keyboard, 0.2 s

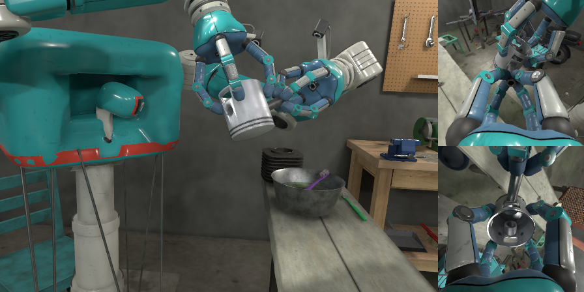R 31 35 474, 34 86 -38, -15 -36 -92, 54, tips 0 -37 122, 37 0 122, 0 30 122, -30 0 122. L 100 36 517, -74 28 -61, -60 -69 41, 7, tips 0 10 122, 10 0 123, 0 -9 123, -10 0 123. Camera 331, 1 21 98, 100 -4 0

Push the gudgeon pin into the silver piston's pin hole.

R> x15 L> k2 j2 x7
